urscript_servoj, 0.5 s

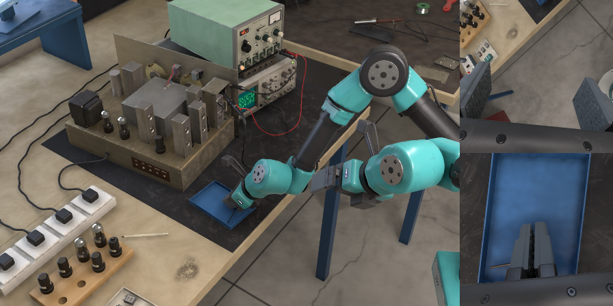R joints 8 41 113 -129 29 -52, 721 -305 26, 60 -22 -77, -34 -94 0, 3. L joints -44 4 120 -29 31 156, 462 6 396, 51 -43 -75, -86 -21 -46, 94. Camera 560 804 1161, 11 -75 -65, -99 -12 -2
servoj([0.1472, 0.7124, 1.9670, -2.2454, 0.5087, -0.9156]) # right
rq_move(248) # right
servoj([-0.7688, 0.0659, 2.0899, -0.5073, 0.5399, 2.7187]) # left
rq_move(0) # left

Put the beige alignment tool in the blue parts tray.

servoj([0.1429, 0.7046, 1.9685, -2.2306, 0.5064, -0.9281]) # right
rq_move(218) # right
